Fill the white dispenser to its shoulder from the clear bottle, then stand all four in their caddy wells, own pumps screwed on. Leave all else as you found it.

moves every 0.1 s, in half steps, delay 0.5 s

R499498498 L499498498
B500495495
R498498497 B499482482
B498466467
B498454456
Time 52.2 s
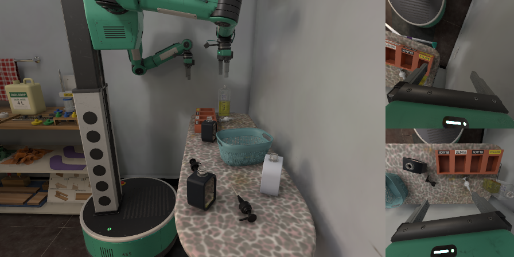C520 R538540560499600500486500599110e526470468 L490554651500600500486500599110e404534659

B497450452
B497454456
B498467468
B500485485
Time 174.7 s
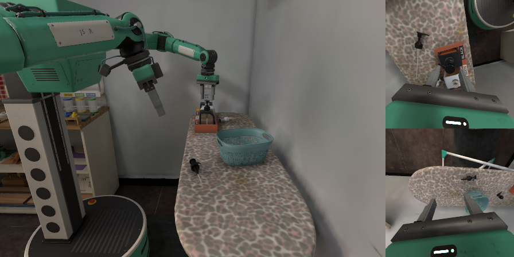C520 R475543405533594508478500598071e405501325 L518568553500600500404500527048e452496616

L497556499
L498556501
L497544502
L497526499
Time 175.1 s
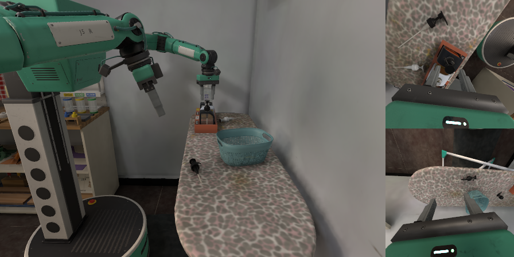C520 R475544405533594507478500598071e405501325 L518569553500600500408500462048e452496616

L497510499
L497502499502500499474
hold
hold
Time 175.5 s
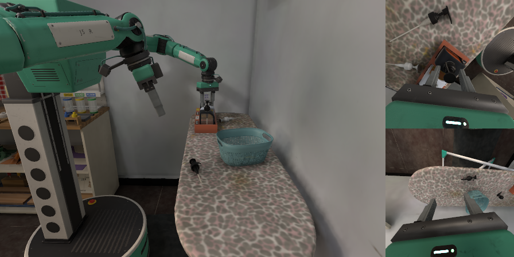C520 R475543405533594507478500598071e405501325 L518579553499600500409499459048e453500615

hold
hold
hold
L498498501497522499500
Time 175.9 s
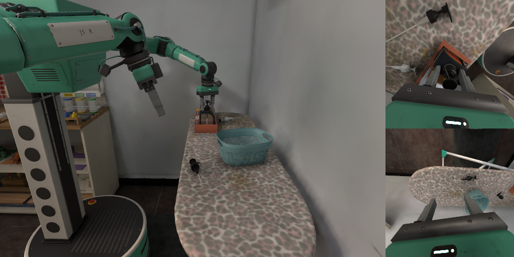C520 R475543405533594507478500598071e405501325 L518583553500600501409500459033e453502614

L499498503497548499500
L499498503499578498500e503492498
L498498501499598498500
L497498499499608498500
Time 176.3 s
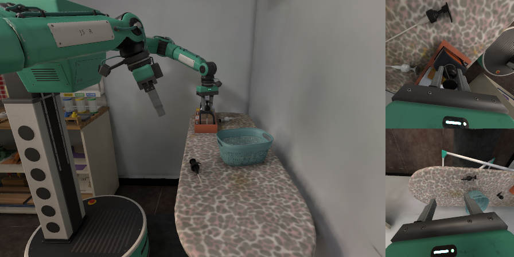C520 R475543405533594507478500598071e405501325 L518583553500600501409500459032e453502614

L499498498499610498500e506498494
L499498498498612501500
L497498499498612501500
L498500501497612499500e502496499
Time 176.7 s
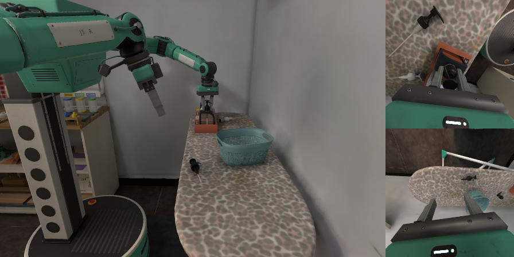C520 R475543405533594507478500598071e405501325 L518583553500600500400500500032e453501614

L498500501497610499500
L498500501499610498500
L497500499499612498500e506498494
L497500499498612501500
